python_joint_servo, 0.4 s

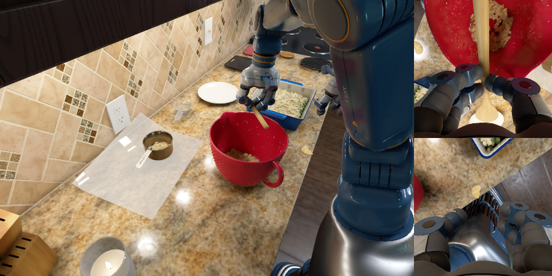R joints -73 53 -21 82 12 61 90, 289 279 1085, -3 10 -99, 78 -62 -9, 44, tips 0 -34 116, 15 33 117, -15 33 118. L joints 2 -22 -43 121 -36 69 -80, 143 477 1115, -11 0 -99, -65 76 7, 1, tips 0 13 108, 15 -9 112, -15 -10 111. Torso joints 213. Camera -435 306 1491, 65 37 -66, 50 -86 1
right.servo_j([-1.274, 0.922, -0.366, 1.436, 0.217, 1.062, 1.565])
right.gripper.move(0.044)
right.move_thumb(0.000, -0.034, 0.116)
right.move_index(0.015, 0.033, 0.117)
right.move_middle(-0.015, 0.033, 0.118)
left.servo_j([0.026, -0.379, -0.744, 2.113, -0.629, 1.209, -1.395])
left.gripper.move(0.001)
left.move_thumb(0.000, 0.013, 0.108)
left.move_index(0.015, -0.009, 0.112)
left.move_middle(-0.015, -0.010, 0.111)
torso.move(0.213)

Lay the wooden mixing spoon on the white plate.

right.servo_j([-1.261, 0.933, -0.449, 1.481, 0.165, 1.070, 1.625])
right.gripper.move(0.045)
right.move_thumb(0.000, -0.035, 0.116)
right.move_middle(-0.015, 0.033, 0.117)
left.servo_j([-0.074, -0.034, -0.915, 1.858, -0.462, 1.079, -1.643])
left.gripper.move(0.000)
left.move_thumb(0.000, 0.009, 0.105)
left.move_index(0.015, -0.006, 0.110)
left.move_middle(-0.015, -0.005, 0.108)
